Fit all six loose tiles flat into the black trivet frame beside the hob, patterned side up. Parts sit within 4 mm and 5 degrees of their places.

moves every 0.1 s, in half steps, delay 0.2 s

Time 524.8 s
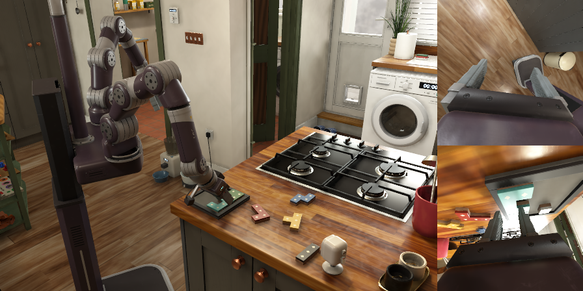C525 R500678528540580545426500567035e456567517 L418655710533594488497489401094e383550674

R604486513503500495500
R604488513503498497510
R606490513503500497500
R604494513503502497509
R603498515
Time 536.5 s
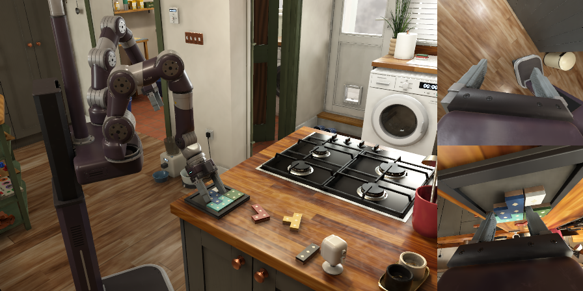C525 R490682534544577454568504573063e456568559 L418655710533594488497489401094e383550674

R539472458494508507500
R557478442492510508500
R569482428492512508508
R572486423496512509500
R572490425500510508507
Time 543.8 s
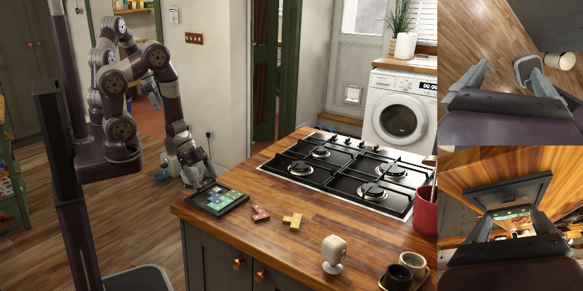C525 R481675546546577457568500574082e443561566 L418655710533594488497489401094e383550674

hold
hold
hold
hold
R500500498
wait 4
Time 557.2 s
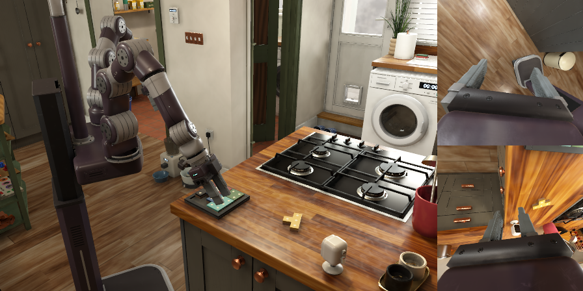C525 R496656487548586483544493590035e434555529 L418655710533594488497489401094e383550674

R502482451488494491500
R501488469491496494500
R499492485495498497500
hold
hold
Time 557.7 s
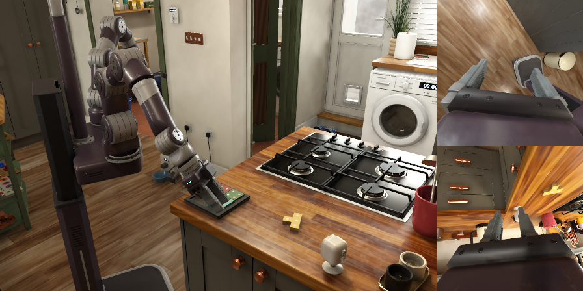C525 R496650471559578479535499594035e430560525 L418655710533594488497489401094e383550674

R500500502
hold
hold
R500500502
hold
R500500502
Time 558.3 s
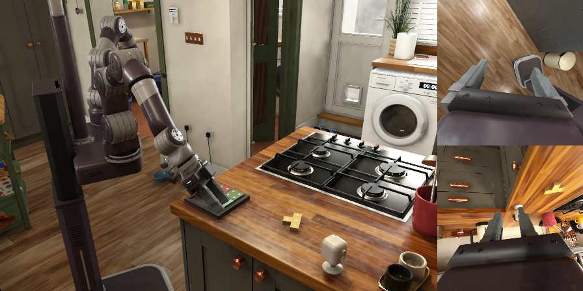C525 R496650470559578478535500594035e430560525 L418655710533594488497489401094e383550674

hold
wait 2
B503501500
B511505500
B523510501
B534515501
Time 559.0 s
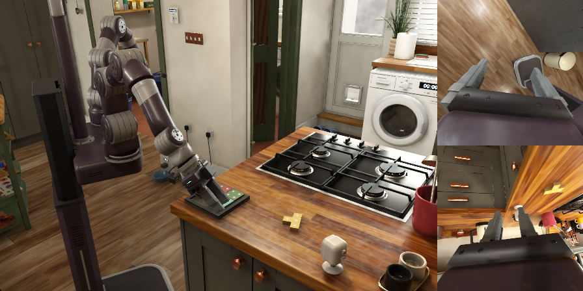C525 R497650471559578478535500594035e430560525 L418655710534594488497489401094e384550674

B544519501
B551522501
B555523501
B557524501
B555523501
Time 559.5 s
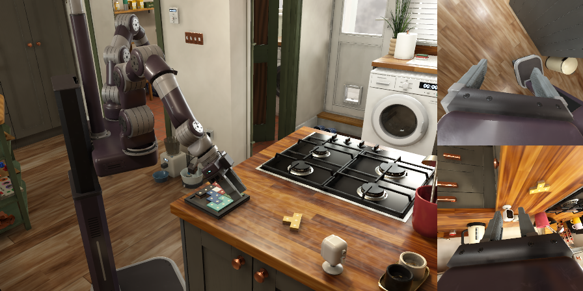C525 R512650487559578478534500594035e445560541 L432655726533594488497489401094e398550690

B551522501
B544519501
B536515501
B525511501
B513506500
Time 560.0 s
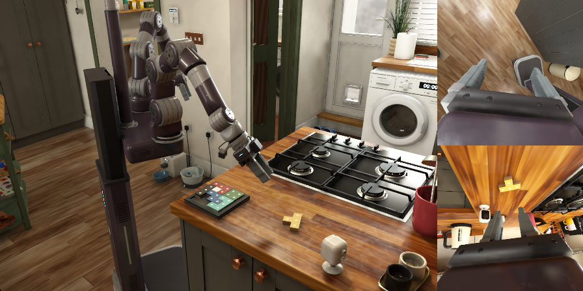C525 R534650511559578478534500594035e466560565 L454656750533594488497489401094e419550713

hold
hold
hold
hold
hold
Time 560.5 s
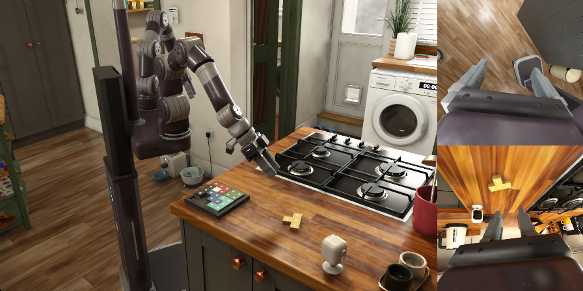C525 R538650516559578479534500594035e471560570 L458655755534593489497489401094e424550719

hold
hold
hold
R501506494500500500515
R509516490500500500530
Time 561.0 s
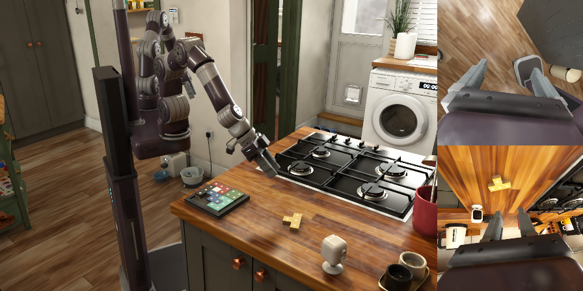C525 R539650517559578479534500594035e471560570 L458655755533594489497489401094e424550719

R517530481
R523542475500500498514
R529554466
R533562459498500500515
R530560462
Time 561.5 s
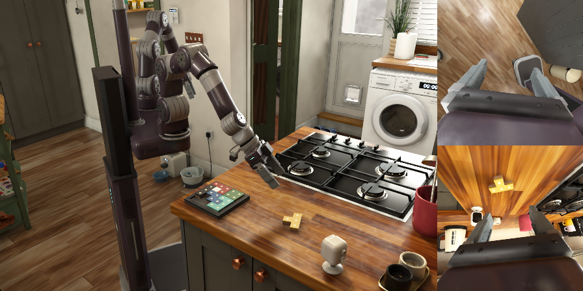C525 R542657513559578479534500594079e475565565 L458655755534594489497489401094e424550719

R526552467
R520542476
R514534483
R509522490
R503514495
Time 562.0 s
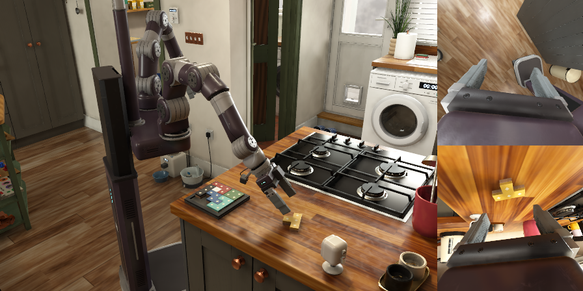C525 R550672503559578479534500594094e483580555 L458655755534594489497489401094e424550719

hold
hold
hold
hold
hold
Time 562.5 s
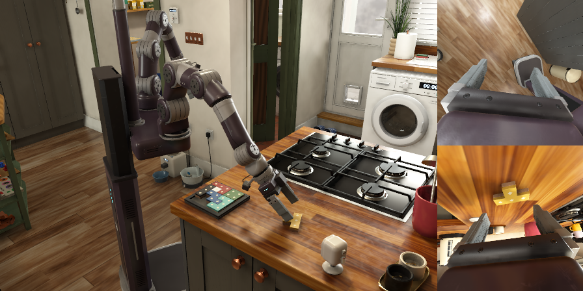C525 R551676502559578478534500594094e485583554 L458655755533594489497489401094e424550719

hold
hold
R498498500
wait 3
R506506501
R512516503
R516524502
R518524502
R512524503
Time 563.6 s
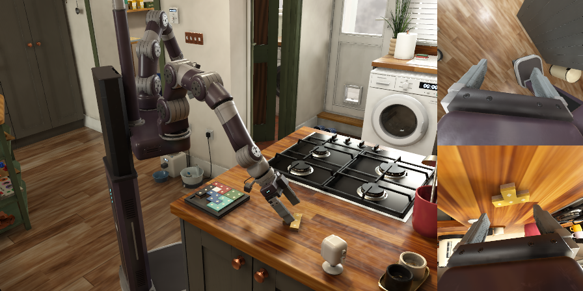C525 R553679502559578479534500594094e486585553 L458655755534594489497489401094e424550719

R506522501
R502514500
R498508501
R498502501
hold
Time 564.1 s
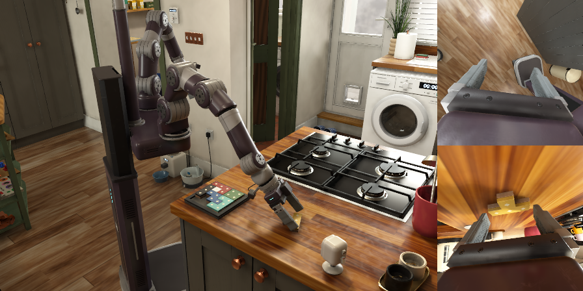C525 R555685502559578479534500594094e488591552 L458655755533594489497489401094e424550719

hold
R500498500502500500460
R498498500502500500460
R498498500500500500460
R498498500500500500490
R498498501500500500490
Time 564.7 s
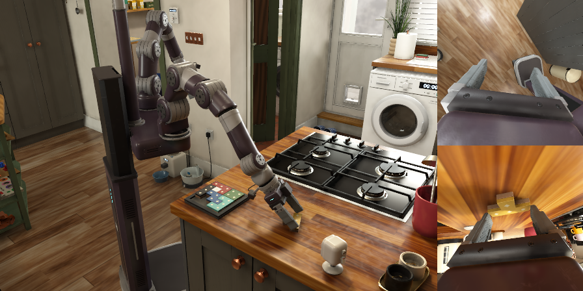C525 R555685502559578479534500594082e489591552 L458655755533594489497489401094e424550719

R498498501500500500490
hold
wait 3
R500486500
R498472501
R491458504502506499500
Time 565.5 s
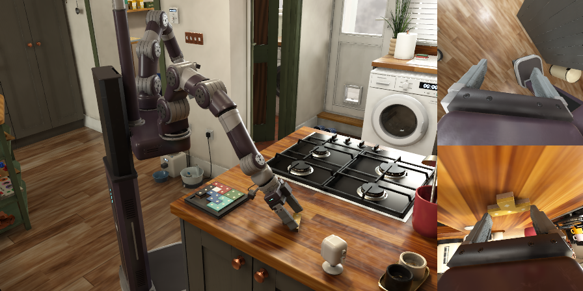C525 R555685502559578479534500594082e489591552 L458655755533594489497489401094e424550719

R482452508504512499500
R468464513508520502500
R457480516511528505500
R453490517513532505500
R453494517514534503500
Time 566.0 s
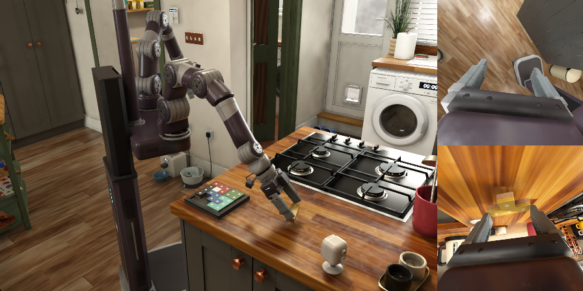C525 R552676503557579476542497591082e486582555 L458655755533594489497489401094e424550719

R453496517512536503500
R450498519511536505500
R452498519511534505500
R452498519511534505500
R451498517509536504500
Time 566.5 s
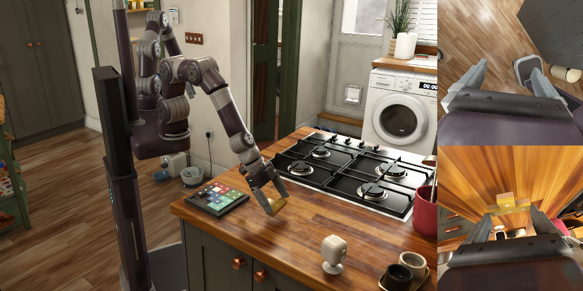C525 R539674508545583468569490572082e482573561 L458655755533594489497489401094e424550719

R451500517507536504500
R450500519507536506500
R450500519507536506500
R450500519505536505500
R450500519505536505500
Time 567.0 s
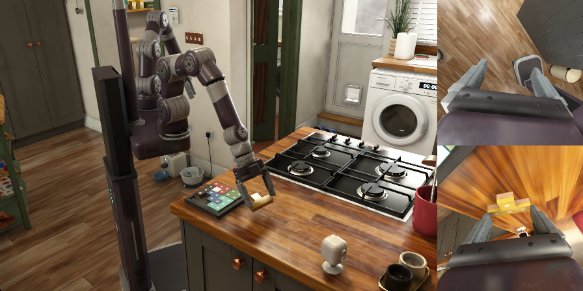C525 R526674513530587462589488544082e480567565 L458655755533594489497489401094e424550719

R450500519505536505500e492490517 Le500498500
R450500519503536505500e491494518
R448500520501538506500
R448500518499538506500
R448502518499536506500
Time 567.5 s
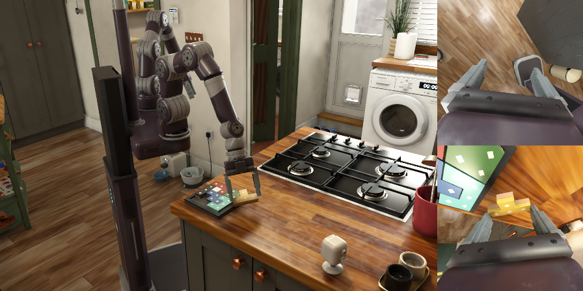C525 R513674519513590458599491511082e478563570 L458655755533594489497489401094e424550719

R448502518499536506500
R448500518496536507500
R448500520496536507500
R448500520494536507500
R448500518492534508500
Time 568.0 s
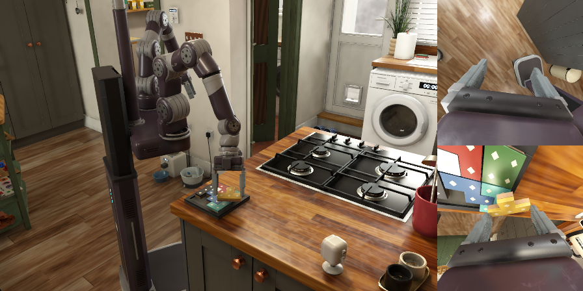C525 R499674524493589455597497477082e477562574 L458655755533594489497489401094e424550719

R448502518492534508500
R450502519492532508500
R455502518490530508500
R459502515490526508500
R466502512492520506500
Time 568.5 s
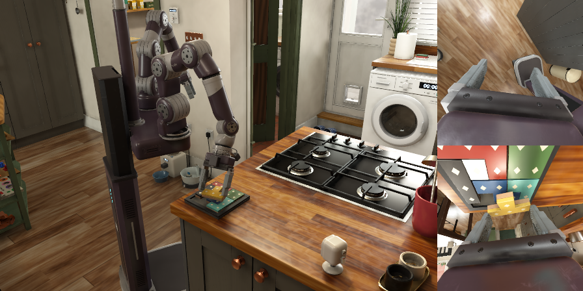C525 R485674530471584454585500447082e477563576 L458655755534594489497489401094e424550719

R473500510493516504500
R482502506495512503500
R489506503498506501500
hold
hold
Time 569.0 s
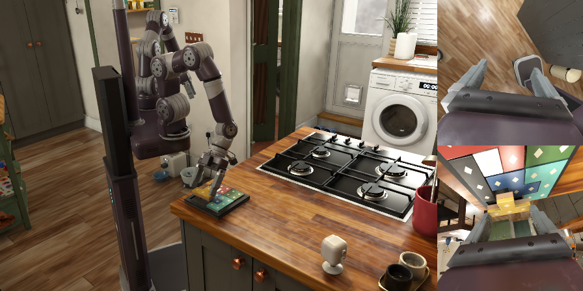C525 R477674533458578454574500433082e478565577 L458655755534594489497489401094e424550719

R500498500500500500500
hold
hold
hold
hold
R498500500
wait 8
R498500500500500502500
R496502499499502504500
R492504500499502504500
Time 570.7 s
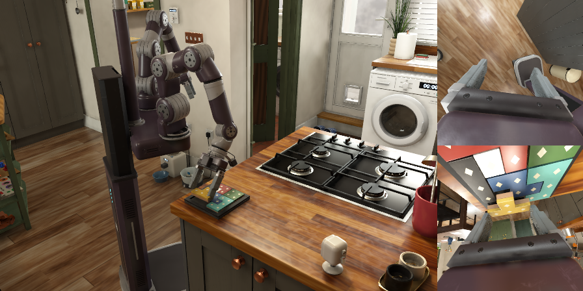C525 R476675533458578454573500432082e479566576 L458655755534594489497489401094e424550719

R492504500499500504500
R494502499
R498502500
R498504500
R500508500
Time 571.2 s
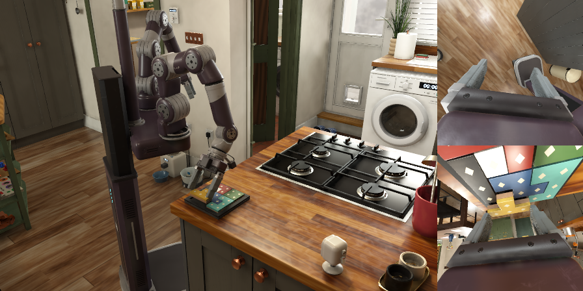C525 R474676533455576454573502432082e480568576 L458655755534594489497489401094e424550719

R500510500
R500510500
R498510500
R498508500
R500504500
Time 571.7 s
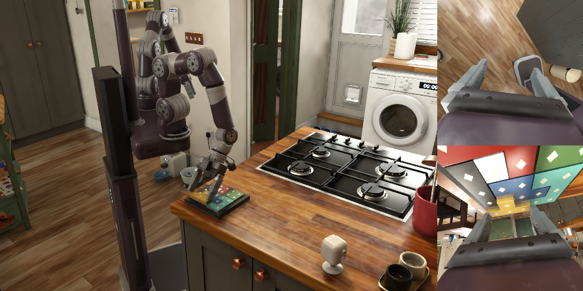C525 R474679533455576454573501432082e481569575 L458655755534594489497489401094e424550719

R500500500500500502510
R500500500500500502509
hold
hold
hold
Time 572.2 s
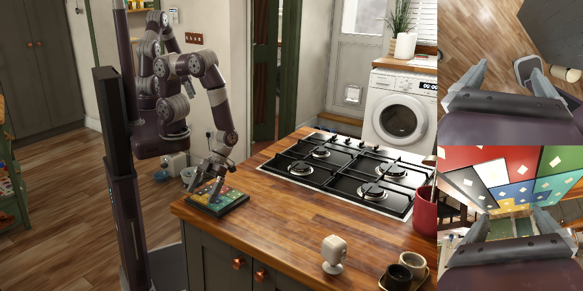C525 R474680533454576453573502432091e482571574 L458655755534594489497489401094e424550719

hold
R499488504
R500476508
R502460519
R504446536e487452530 Le500502500
R508434553e489438538 Le500504500
R509428566500500500503
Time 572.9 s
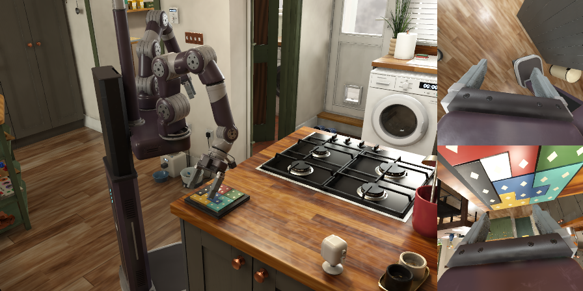C525 R475675535455576453573502432091e480567577 L458655755533594489497489401094e424550719

R508428570
R506430567502502500500
R505440557
R503452546
R503466530
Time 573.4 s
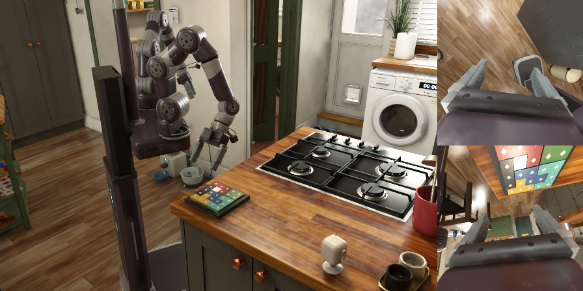C525 R478656552455576452574501432094e471552590 L458655755533594489497489401094e424550719

R504478517
R502490509
Re524478494
hold
hold
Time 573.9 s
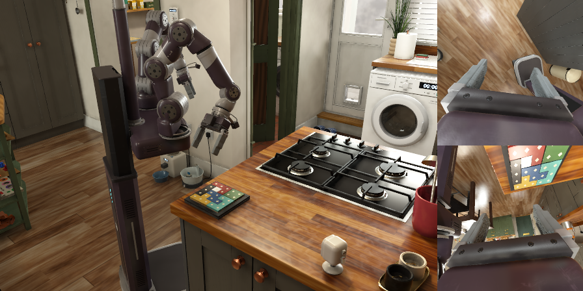C525 R479648560455576453573501432094e465548595 L458655755534594489497489401094e424550719

hold
hold
hold
hold
hold
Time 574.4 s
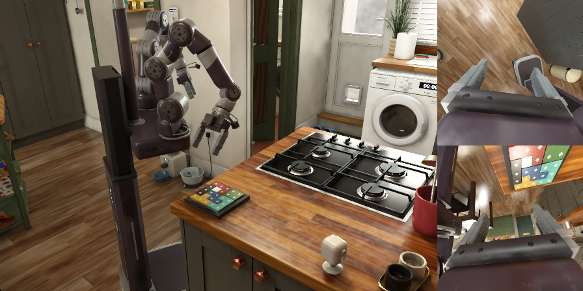C525 R479648560454576453573502432094e466548595 L458655755534594489497489401094e424550719

hold
hold
hold
hold
hold
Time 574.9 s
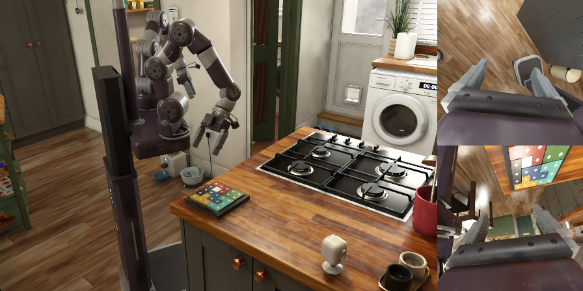C525 R479648560454576453573502432094e466548595 L458655755534594489497489401094e424550719

done
